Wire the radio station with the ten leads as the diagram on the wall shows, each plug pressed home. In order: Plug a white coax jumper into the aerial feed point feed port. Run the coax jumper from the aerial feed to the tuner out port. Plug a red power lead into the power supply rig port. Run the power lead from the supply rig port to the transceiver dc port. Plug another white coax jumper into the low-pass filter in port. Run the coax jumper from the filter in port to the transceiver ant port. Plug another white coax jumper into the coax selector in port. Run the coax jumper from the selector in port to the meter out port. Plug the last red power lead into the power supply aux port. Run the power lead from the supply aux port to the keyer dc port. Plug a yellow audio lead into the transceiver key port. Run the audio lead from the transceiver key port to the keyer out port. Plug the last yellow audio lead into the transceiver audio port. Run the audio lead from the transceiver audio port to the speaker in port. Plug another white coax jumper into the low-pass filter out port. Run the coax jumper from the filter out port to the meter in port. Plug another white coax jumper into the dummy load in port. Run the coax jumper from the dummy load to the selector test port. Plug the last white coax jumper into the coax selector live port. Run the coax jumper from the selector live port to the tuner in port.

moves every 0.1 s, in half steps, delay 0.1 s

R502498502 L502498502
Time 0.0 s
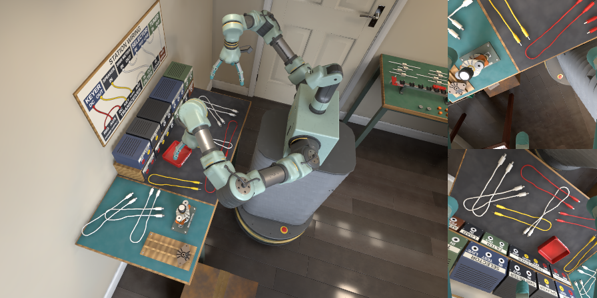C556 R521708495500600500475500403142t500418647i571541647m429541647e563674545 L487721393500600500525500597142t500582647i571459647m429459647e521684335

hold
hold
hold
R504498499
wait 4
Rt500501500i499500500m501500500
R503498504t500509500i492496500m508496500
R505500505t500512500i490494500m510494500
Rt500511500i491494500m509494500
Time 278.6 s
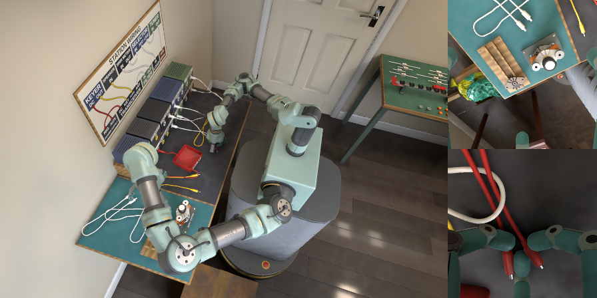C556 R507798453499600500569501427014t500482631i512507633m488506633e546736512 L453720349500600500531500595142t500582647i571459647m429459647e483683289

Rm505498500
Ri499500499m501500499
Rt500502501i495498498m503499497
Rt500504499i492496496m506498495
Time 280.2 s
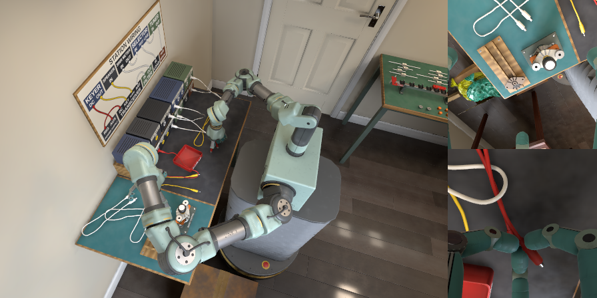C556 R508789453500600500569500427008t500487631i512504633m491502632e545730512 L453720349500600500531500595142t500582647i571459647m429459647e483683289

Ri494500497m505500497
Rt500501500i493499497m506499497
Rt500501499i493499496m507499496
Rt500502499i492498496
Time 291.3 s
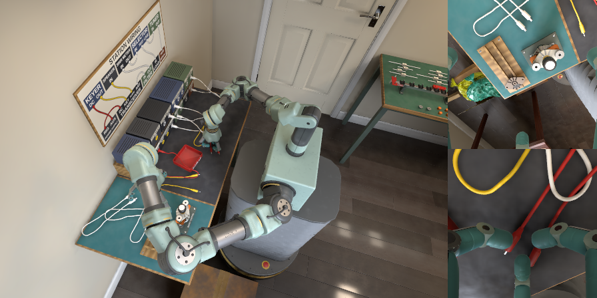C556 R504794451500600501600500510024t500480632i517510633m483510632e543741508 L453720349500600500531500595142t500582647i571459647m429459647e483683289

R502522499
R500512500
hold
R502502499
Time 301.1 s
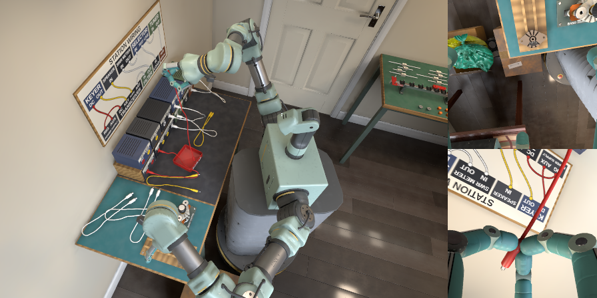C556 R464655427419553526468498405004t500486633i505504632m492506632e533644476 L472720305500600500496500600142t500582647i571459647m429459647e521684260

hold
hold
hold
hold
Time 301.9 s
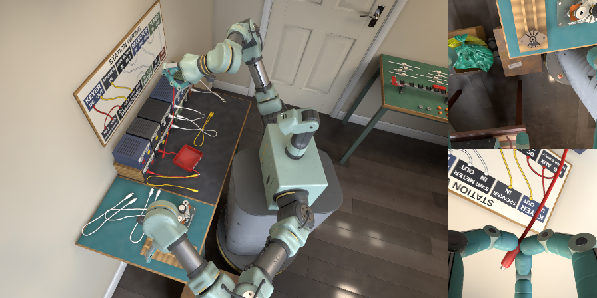C556 R464655427419553526468498405004t500486633i505504632m492506632e533644476 L472720305500600500496500600142t500582647i571459647m429459647e521684260

hold
hold
hold
hold
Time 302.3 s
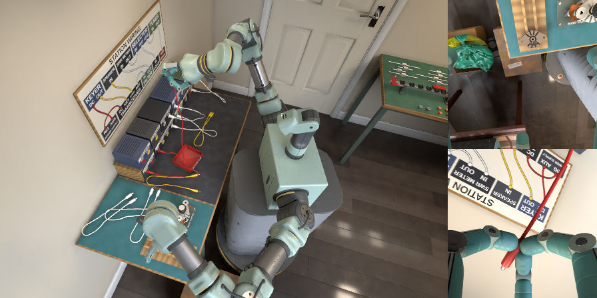C556 R464655427419553526468498405004t500486633i505504632m492506632e533644476 L472720305500600500496500600142t500582647i571459647m429459647e521684260

hold
hold
hold
hold
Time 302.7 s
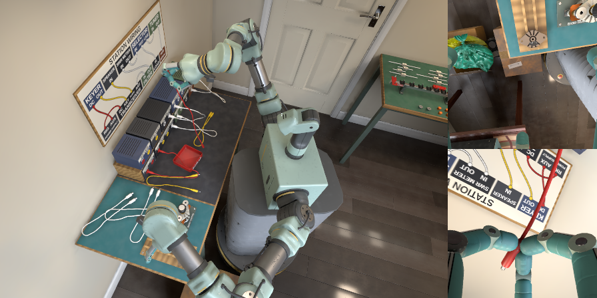C556 R464655427419553526468498405004t500486633i505504632m492506632e533644476 L472720305500600500496500600142t500582647i571459647m429459647e521684260

hold
hold
hold
hold
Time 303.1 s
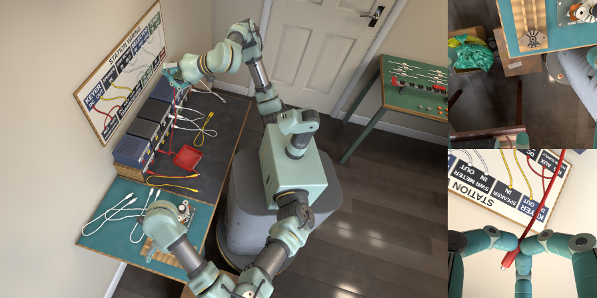C556 R464655427419553526468498405004t500486633i505504632m492506632e533644476 L472720305500600500496500600142t500582647i571459647m429459647e521684260

hold
hold
hold
hold
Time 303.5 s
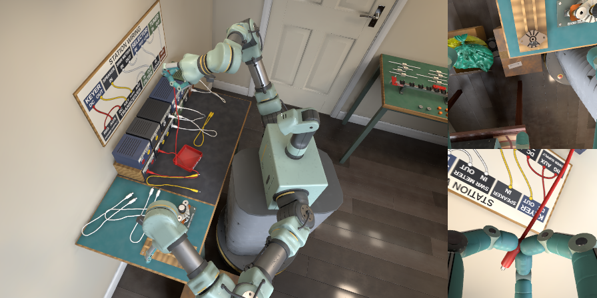C556 R464655427419553526468498405004t500486633i505504632m492506632e533644476 L472720305500600500496500600142t500582647i571459647m429459647e521684260

hold
hold
hold
hold
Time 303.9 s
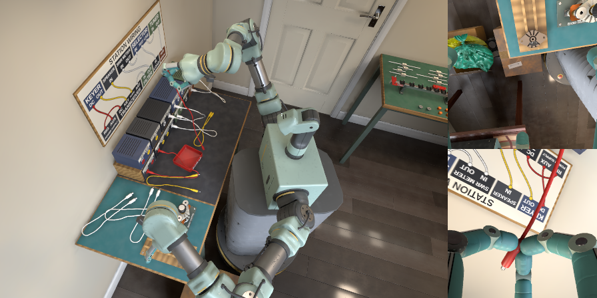C556 R464655427419553526468498405004t500486633i505504632m492506632e533644476 L472720305500600500496500600142t500582647i571459647m429459647e521684260

hold
hold
hold
R509498505
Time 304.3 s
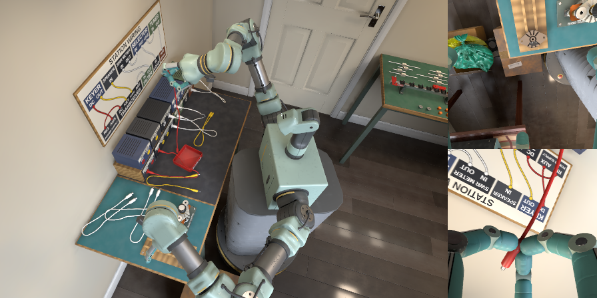C556 R464655427419553526468498405004t500486633i505504632m492506632e533644476 L472720305500600500496500600142t500582647i571459647m429459647e521684260

R519498510500502502500
R536498519
R555498529
R576496541
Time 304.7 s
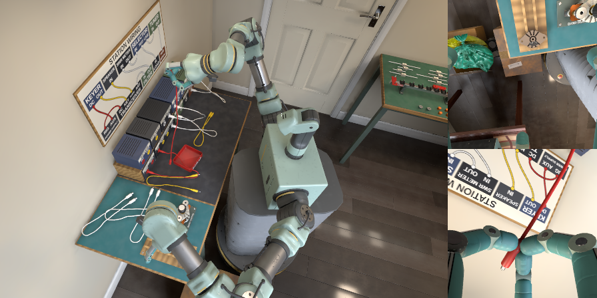C556 R469655430419552527468498405004t500486633i505504632m492506632e537644478 L471721305500600500496500600142t500582647i571459647m429459647e521684260

R591498551
R600508557498500496500e562516556
R600520557497500494500t500505497i496497497m504496497e554524559
R593538551497500492500t500506497i495496496m505496496e550530557
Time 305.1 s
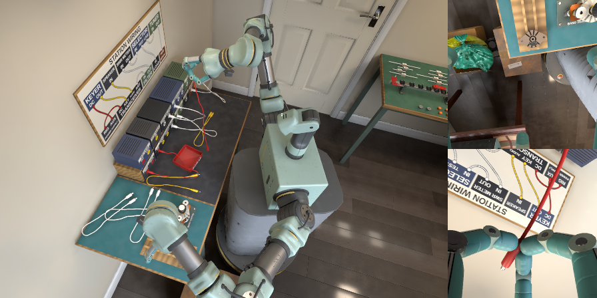C556 R487657439420554526468497405004t500486633i505504632m492506632e548646488 L472720305500600500496500600142t500582647i571459647m429459647e521684260

R585556546m506495496e545532554
R566576536499502494500i494496496e531534547
R544592522499502492500t500506496i494496495e510532537
R515604505497500488500
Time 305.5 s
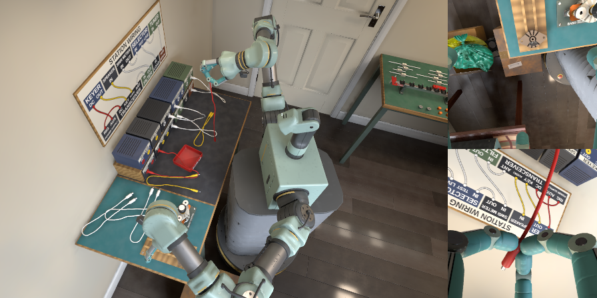C556 R497668445421556526467498405004t500486633i505504632m492506632e555652497 L472720305500600500496500600142t500582647i571459647m429459647e521684260

R487608487495500486500
R455608470494500482500
R433608456494500480500t500505498i496497497m504496497
R419608448494500478500
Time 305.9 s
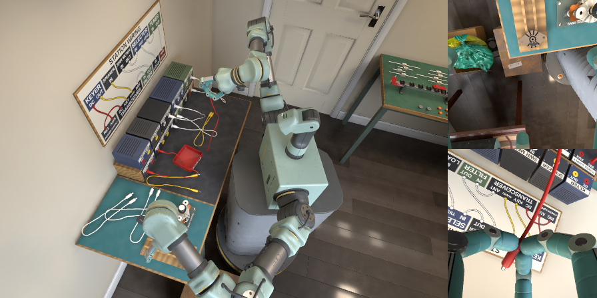C556 R491687441427564524467498406004t500486633i505504632m492506632e545654496 L472720305500600500496500600142t500582647i571459647m429459647e521684260

R416610442492500479500
R420616443492500479500t500506496i495496496m505495496e371540456
R427622449492500479500t500507496i494495495m506495495
R437630454492498479500
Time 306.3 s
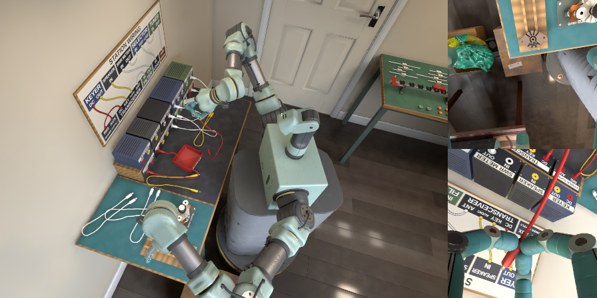C556 R477708431436574522466499406004t500487633i505504632m492506632e524659488 L471720305500600500496500600142t500582647i571459647m429459647e521684260

R446636459492498481500
R454642460492498481500
R456646462492500483500e403598469
R458648462494500482500e407608469
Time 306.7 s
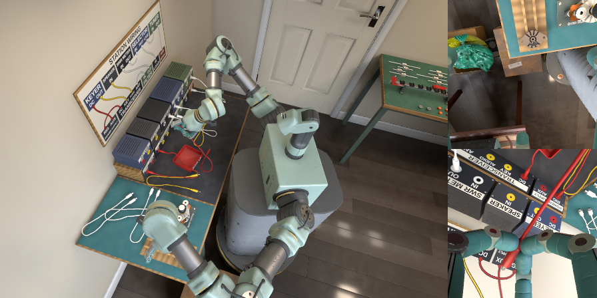C556 R467736423446582518466499406004t500487633i505504632m492506632e507672482 L472720305500600500496500600142t500582647i571459647m429459647e521684260

R460650464494500482500
R460650464494500482500
R461648466492498483500
R459644468492498483500
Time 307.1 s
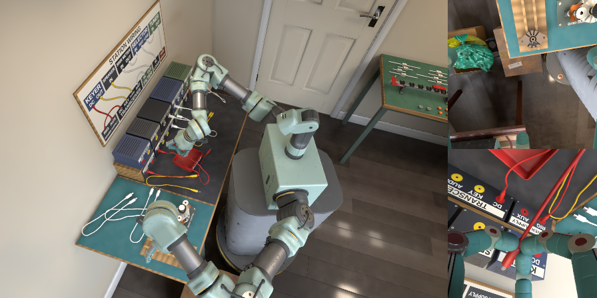C556 R460759418454588516466499406004t500487633i505504632m492506632e493691476 L471720305500600500496500600142t500582647i571459647m429459647e521684260

R457636474492498485500
R454626482495500488500
R451614493497500492500
R448596503498500496500
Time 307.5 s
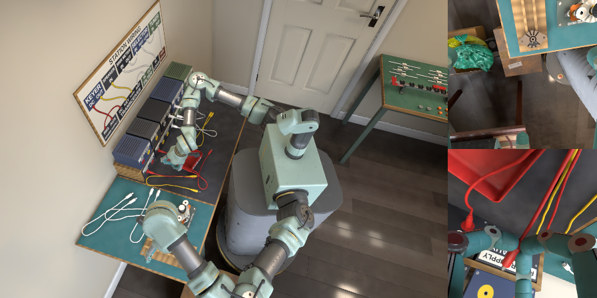C556 R452782414462592513466499406003t500487633i505504632m492506632e488710473 L471720305500600500496500600142t500582647i571459647m429459647e521684260

R449578511
R453558515
R461540516
R473522511
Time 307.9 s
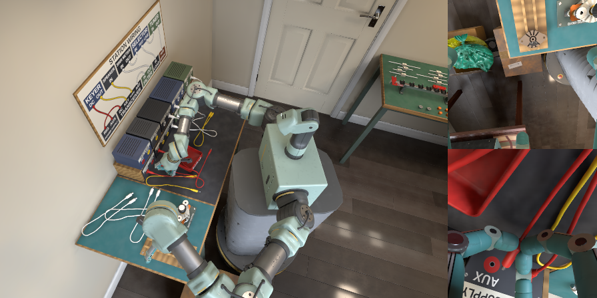C556 R444794416463592513466499406003t500487633i505504632m492506632e487720472 L472720305500600500496500600142t500582647i571459647m429459647e521684260

R483510508
hold
hold
hold
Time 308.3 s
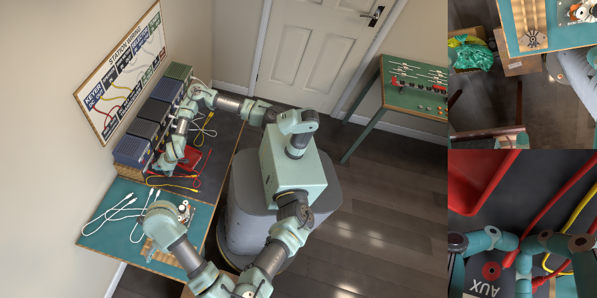C556 R441796416463592512466499406003t500487633i505504632m492506632e487722472 L472720305500600500496500600142t500582647i571459647m429459647e521684260

hold
R502498502
R500496504
R499496508
R497494510
R497494512
R497494512
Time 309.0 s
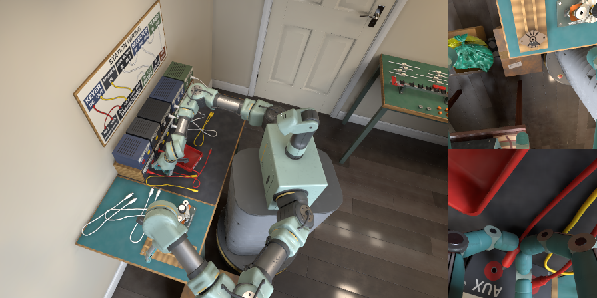C556 R441795418463592512466499406003t500487633i505504632m492506632e488721474 L472720305500600500496500600142t500582647i571459647m429459647e521684260

R497496512
R495496513
R495498511
R493500507
